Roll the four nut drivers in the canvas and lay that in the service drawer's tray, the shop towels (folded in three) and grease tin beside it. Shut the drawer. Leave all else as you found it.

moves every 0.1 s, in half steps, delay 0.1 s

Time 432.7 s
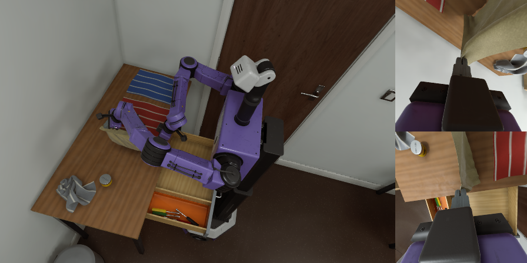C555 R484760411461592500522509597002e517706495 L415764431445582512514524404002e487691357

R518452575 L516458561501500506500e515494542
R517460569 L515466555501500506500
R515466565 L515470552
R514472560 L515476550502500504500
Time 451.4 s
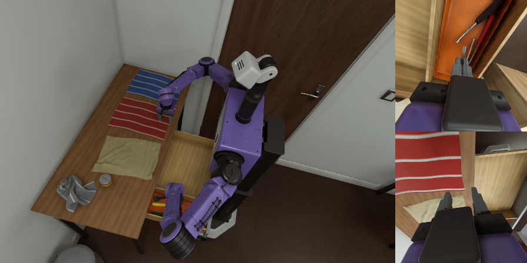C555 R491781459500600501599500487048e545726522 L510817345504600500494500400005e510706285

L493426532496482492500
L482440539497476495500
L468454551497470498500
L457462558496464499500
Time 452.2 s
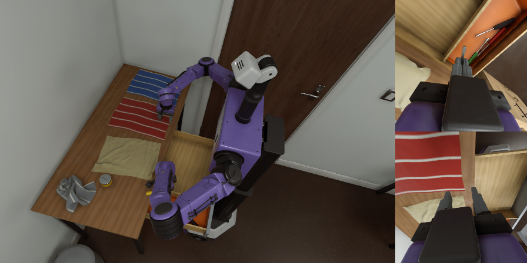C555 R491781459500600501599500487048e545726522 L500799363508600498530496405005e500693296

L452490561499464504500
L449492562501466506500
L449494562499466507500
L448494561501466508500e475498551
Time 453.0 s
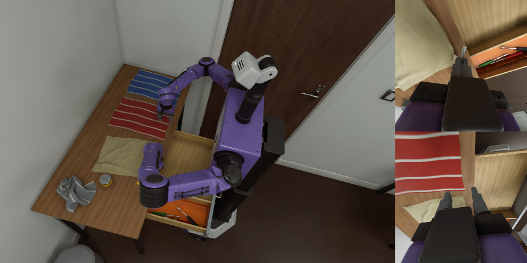C555 R491781459500600501599500487048e545726522 L481797385502600500569499427005e489690318

L443498562499466504500
L442498564500464503500e484512559
L438502566500462503500
L433506569502458501500
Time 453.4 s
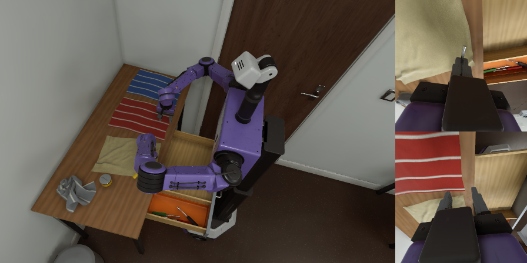C555 R491781459500600501599500487048e545726522 L471796397500600500583500445005e485690330

L428510573502458501500
L425512576502458501500
L430516570500460503500e496544570
L439520559500464503500e499546563
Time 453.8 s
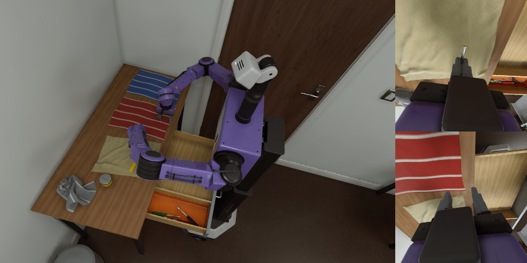C555 R491781459500600501599500487048e545726522 L458798410500600500595500468005e483695344

L454522543500474500500e502544550
L468524528502484501500e502534540
L480528515
L488530509500496503500
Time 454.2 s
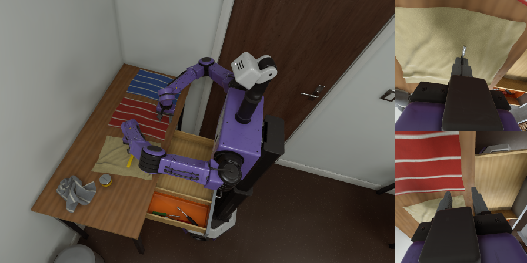C555 R491781459500600501599500487048e545727522 L450803418500600500599500484005e483703354

L493530505
L496530502
L496528502
L499524502
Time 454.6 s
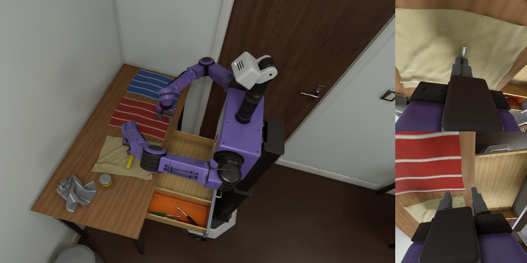C555 R491781459500600501599500487048e545727522 L448808419500600500599501485005e484708357

L499516502500498500500
L500510500
hold
hold
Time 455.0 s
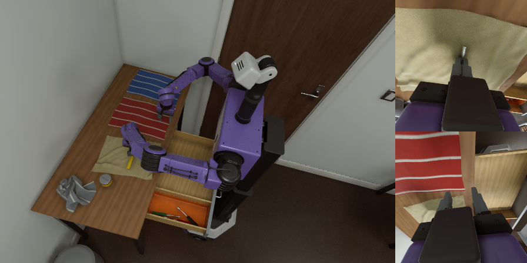C555 R491781459500600501599500487048e545727522 L448811419500600500599500486005e484710358

hold
L500498500500500500510
hold
hold
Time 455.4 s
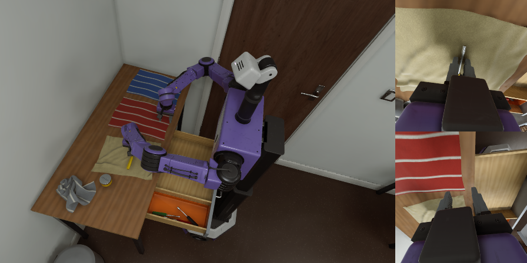C555 R491781459500600501599500487048e545727522 L448811419500600500599500486015e484711358

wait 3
L501496498
L501492498
L501480498500502500500
L503472500
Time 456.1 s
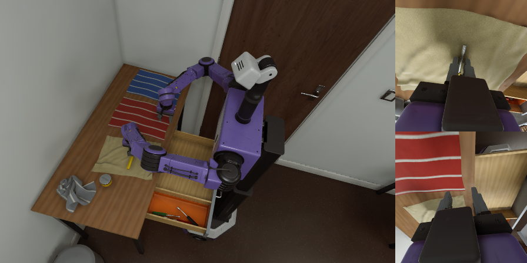C555 R491781459500600501599500487048e545727522 L448810419500600500599500486015e484710358

L504462498500504500500
L507458495498506499500
L513460490498510499500
L518468484498516499500
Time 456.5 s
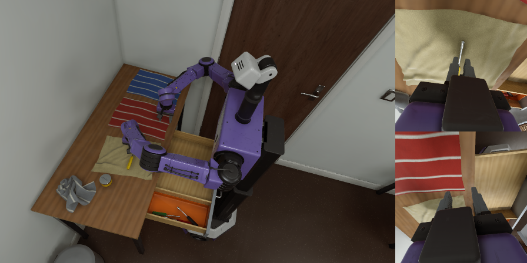C555 R491781459500600501599500487048e545727522 L449803418500600500598500483015e484705356

L529474467500522500500e495472451
L539480450501528498500
L550484433501534498500
L558486423500540500500
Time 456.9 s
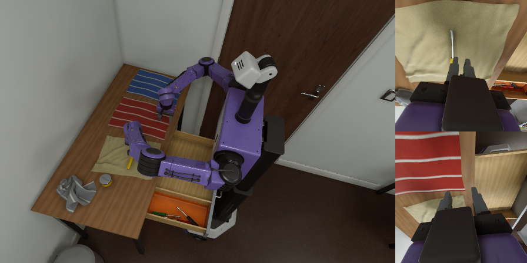C555 R491781459500600501599500487048e545726522 L455799412500600500595500468015e483699349

L563488417498544499500
L564490415498546499500
L560496420498544499500e514486417
L555498429498542499500
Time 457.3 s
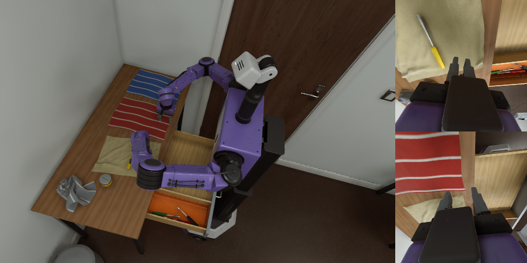C555 R491781459500600501599500487048e545727522 L466797397500600500583500444015e484693334

L548500436500540497500
L544502441500538497500
L542504444500538497500
L540506445500538497500
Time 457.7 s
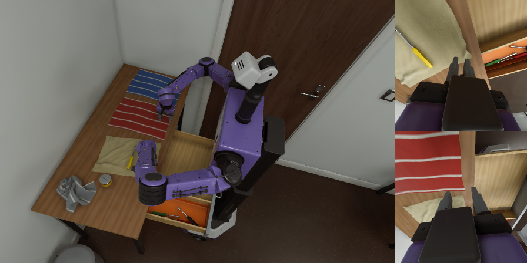C555 R491781459500600501599500487048e545726522 L474797386500600501566500425015e487692321

L536506447498538496500
L536508447498536496500e521512448
L535508449499536494500
L537510450501538496500
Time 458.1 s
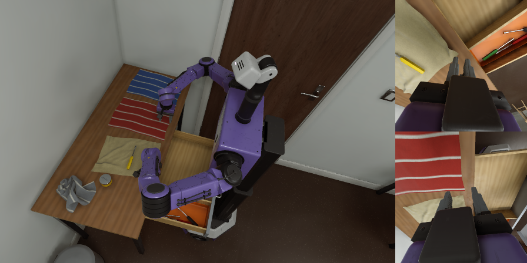C555 R491781459500600501599500487048e545726522 L481798376502600500547499412015e491692311

L535512452501538496500
L537512453500538497500
L537512456498536496500
L539512457501536496500
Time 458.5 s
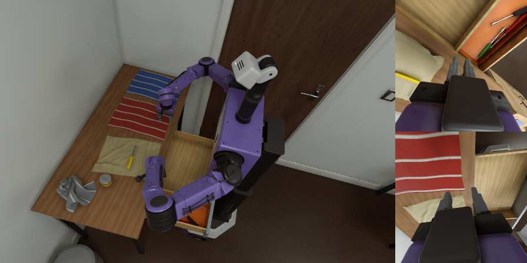C555 R491781459500600501599500487048e545726522 L488800367505600499524498403015e496694302

L540514455501536496500
L543516455501538496500e533522457
L546516457500538497500
L549518460501540498500
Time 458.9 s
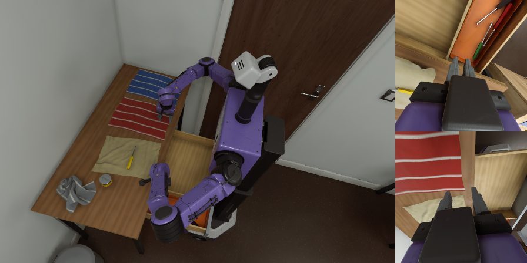C555 R491781459500600501599500487048e545726522 L495802359507600498501498400015e501697295

L552520462504540498500
L555524462502542497500
L558530462502540497500
L558534462502538497500e540528465
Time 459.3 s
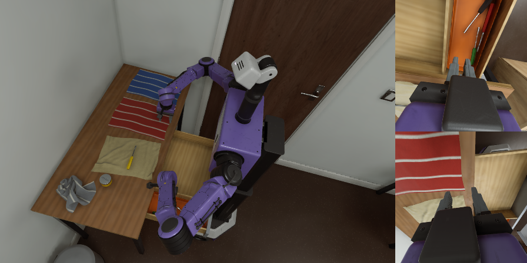C555 R491781459500600501599500487048e545727522 L505806352508600498475500403015e508701287

L558536464502534497500e542532466
L557540466501532498500e533528475
L554546466502526501500
L552552469502522504500
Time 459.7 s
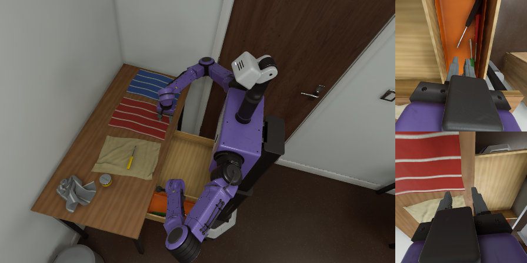C555 R491781459500600501599500487048e545726522 L515813345509600498455502411015e515706281

L545556475504516508500
L539556480503514510497
L531550483503510510500
L524540489501506508500
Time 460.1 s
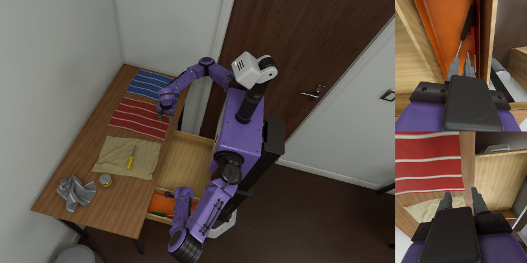C555 R491781459500600501599500487048e545726522 L523824341504600499445501416012e517710280

L516528492502504507500
L509518495
L505508497
hold
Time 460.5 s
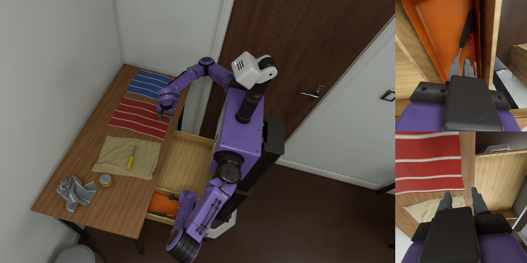C555 R491781459500600501599500487048e545726522 L526829339500600500443500418012e516714281

hold
hold
L504514501500506500500
L508528503500512500500
L511538506500516500500
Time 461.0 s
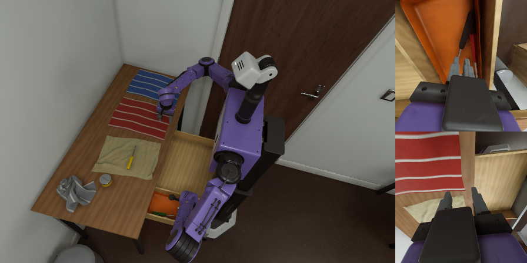C555 R491781459500600501599500487048e545726522 L526830339500600500442500419012e515714282

L509536507502516501500
L508524506
hold
hold
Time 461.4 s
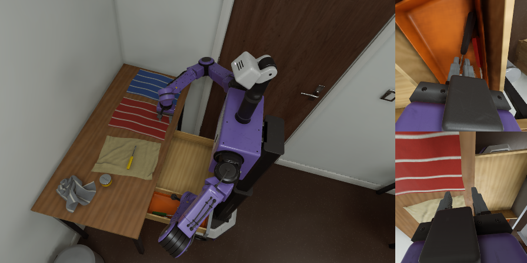C555 R490781459500600501599500487048e545726522 L528836340500600500435500424012e509719287

hold
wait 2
L501504498
L500510497
L500514497
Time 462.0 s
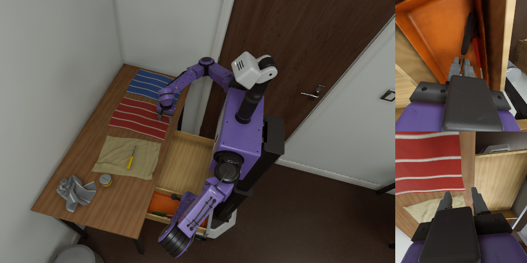C555 R491781459500600501599500487048e545726522 L528836340500600500435500424012e509719287

L498514499
L500514500e499512504
L500512500
L500512500
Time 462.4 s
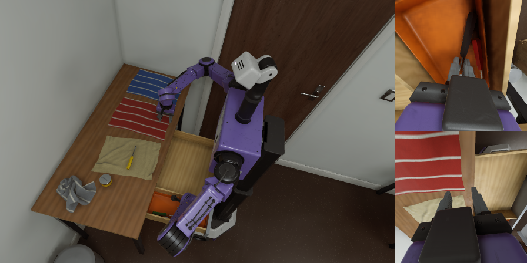C555 R491781459500600501599500487048e545726522 L528839340500600500435500424012e508720288

L500510500498502499500
L500506500
hold
hold
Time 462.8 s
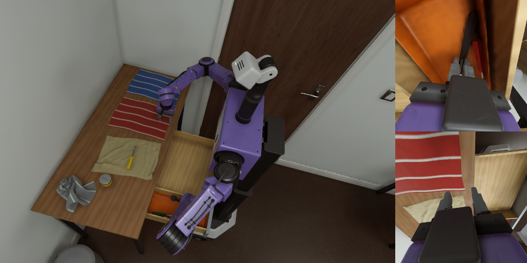C555 R491781459500600501599500487048e545726522 L528840340500600500434500424012e507722289

hold
L500500500502500501495
hold
L500500500500500500497
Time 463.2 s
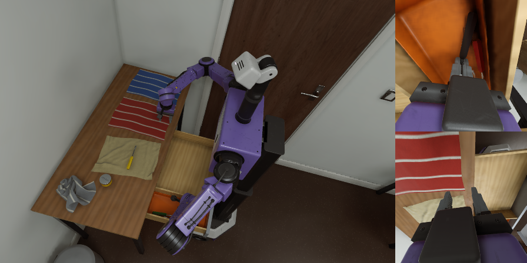C555 R491781459500600501599500487048e545726522 L528840340500600500434500425007e507722289

hold
hold
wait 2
L500496500
L500492500
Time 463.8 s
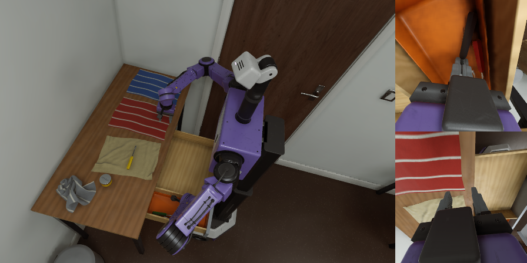C555 R491781459500600501599500487048e545726522 L528841340500600500434500425006e507722289

L499486502
L499480504
L499476504
L498468506499498502500
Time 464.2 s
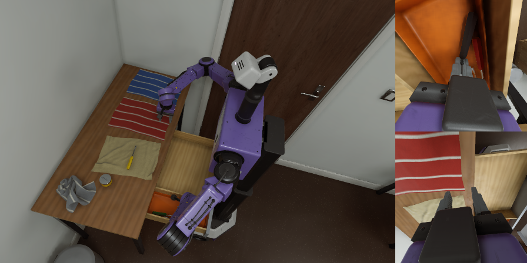C555 R491781459500600501599500487048e545726522 L528838340500600500434500425006e507720288

L495462509
L490452513500498500500e519476482
L483446515500498497500
L470438522499496494500
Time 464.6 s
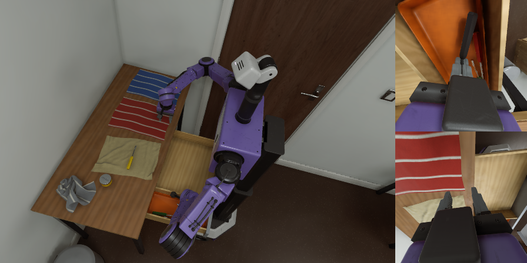C555 R491781459500600501599500487048e545726522 L526830342500600500435500424006e510716286

L458434528497492490500
L448434533497488490500e485458509
L447438535496486492500
L450444535497482495500
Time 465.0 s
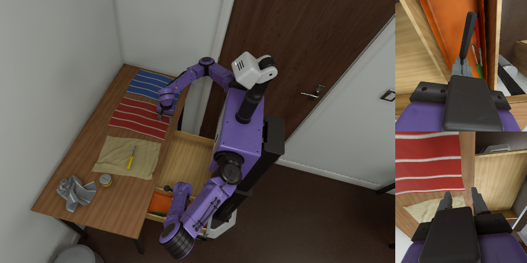C555 R491781459500600501599500487048e545726522 L519819347505600499440502420006e510709285

L456448534498476499500
L463452534497470500500
L467456535497466500500
L466460537497462500500
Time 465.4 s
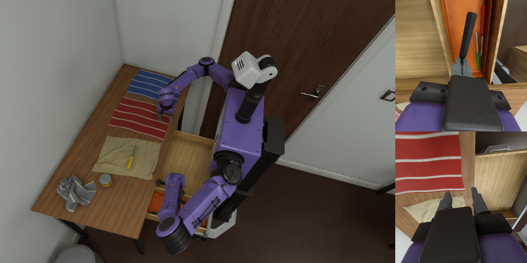C555 R491781459500600501599500487048e545726522 L511809353506600498453501412006e507703288

L465466538497460500500
L464472536499460502500e479486527
L464478536499462502500e478488528
L466484534499464502500e478492528
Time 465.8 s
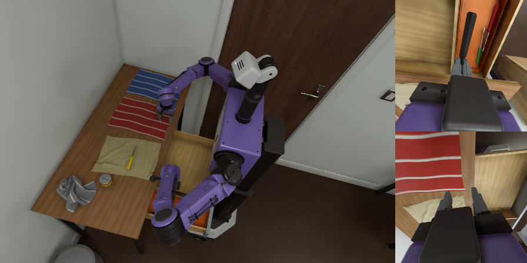C555 R491781459500600501599500487048e545726522 L505803360506600498476500403006e502698293

L466486534499464502500
L466488534499466502500
R500500500 L464488536500466503500
L466488534500466503500
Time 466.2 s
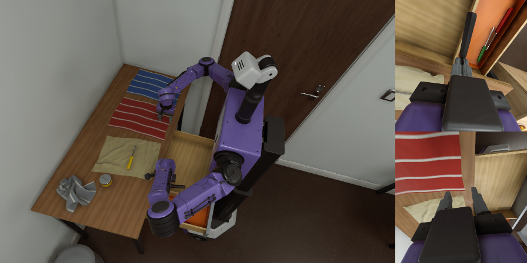C555 R491781459500600501599500487048e545726522 L499801366506600498499499400006e498696299

L466488534500464503500
L466490534500464503500
L467490533499468504500e483494528
L477494523500478503500
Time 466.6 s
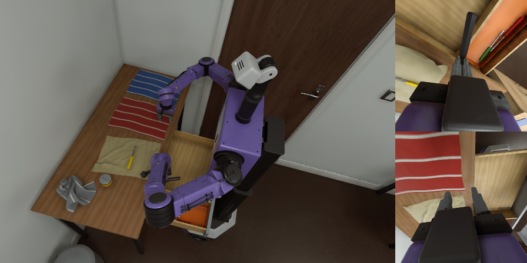C555 R491781459500600501599500487048e545726522 L492799373504600500521499402006e494694305

hold
hold
hold
hold
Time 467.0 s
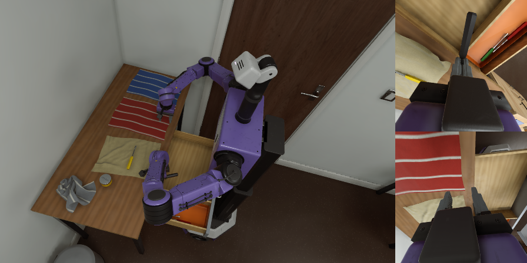C555 R491781459500600501599500487048e545726522 L490798375503600500528499404006e493694307

hold
L487496513499488502500
L473494525499474502500
L463494534498466503500
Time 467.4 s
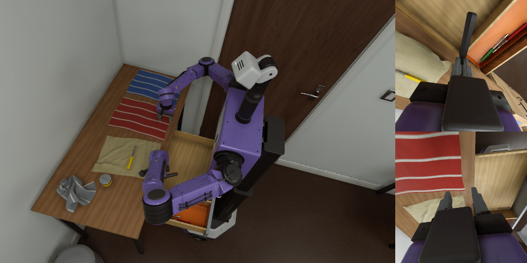C555 R491781458500600501599500487048e545726522 L489798376503600500532499405006e493694307

L464494536500466503500
L464494536500466503500
L464494533500464503500
L463496534500464503500e487500536
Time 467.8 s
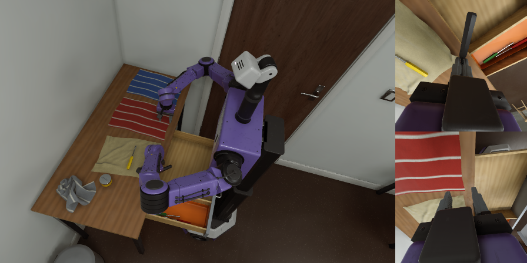C555 R491781459500600501599500487048e545726522 L482797382501600500552499414006e490692314

L463498534500464503500e488502531
L462498536500464503500e488504539
L460498538500464500500e488502539
L458502541500462500500e487506543
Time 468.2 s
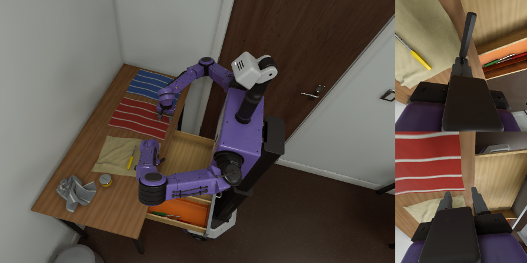C555 R491781459500600501599500487048e545726522 L475797388500600500570500429006e487692321

L455504541500460500500
L451506543502458501500
L450508545502456501500
L450512545502456501500
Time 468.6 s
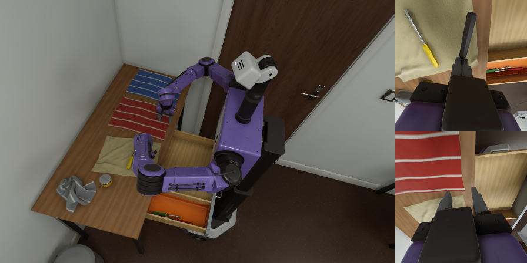C555 R491781459500600501599500487048e545726522 L467797396500600499586500449006e485693329

L452512541502460501500
L456514537500464500500
L463516532500468500500e495524539
L470516525499476502500e497524530
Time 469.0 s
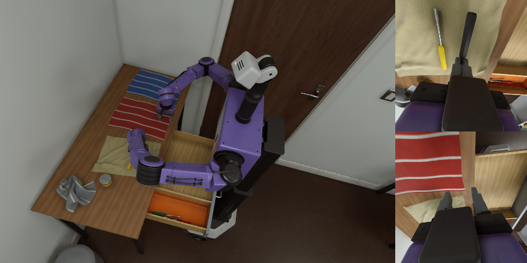C555 R491781459500600501599500487048e545726522 L458800403501600499596499472006e483696339

L478518518500482503500
L483520512502488501500
L489524507
L493526505500496500500
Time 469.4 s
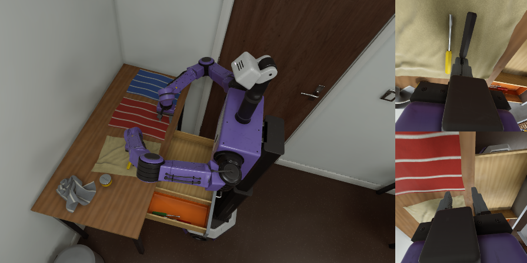C555 R491781459500600501599500487048e545727522 L454804407500600500598500483006e483700344

L496528505
L495526503499498502500
L497524500502498501500
L498520499
